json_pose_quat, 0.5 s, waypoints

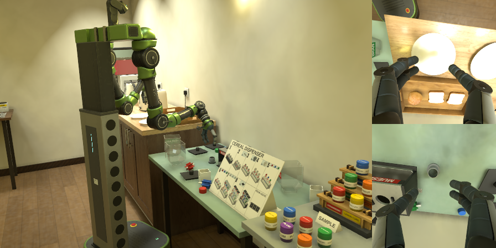R 500 -317 886, 11 -7 -99, 14 99 -6, 62, tips 0 -40 146, 12 39 147, -12 39 147. L 505 367 1091, 0 0 -100, 32 95 1, 59, tips 0 38 145, 12 -38 146, -12 -38 147. Base. Camera -1110 -1772 1494, 68 70 -22, 72 -70 -4
{"right": {"position": [0.500, -0.317, 0.886], "rotation": [0.059, 0.069, 0.995, -0.033], "gripper": 0.062, "thumb": [0.000, -0.040, 0.146], "index": [0.012, 0.039, 0.147], "middle": [-0.012, 0.039, 0.147]}, "left": {"position": [0.505, 0.367, 1.091], "rotation": [0.001, 0.163, 0.987, 0.003], "gripper": 0.059, "thumb": [0.000, 0.038, 0.145], "index": [0.012, -0.038, 0.146], "middle": [-0.012, -0.038, 0.147]}, "base": [0.000, 0.000, 0.000]}

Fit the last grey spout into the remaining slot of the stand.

{"right": {"position": [0.499, -0.320, 0.855], "rotation": [0.256, 0.307, 0.908, -0.126], "gripper": 0.064, "thumb": [0.000, -0.042, 0.146], "index": [0.012, 0.040, 0.147], "middle": [-0.012, 0.040, 0.147]}, "left": {"rotation": [0.001, 0.163, 0.987, 0.002], "gripper": 0.060, "thumb": [0.000, 0.039, 0.145], "middle": [-0.012, -0.038, 0.146]}}
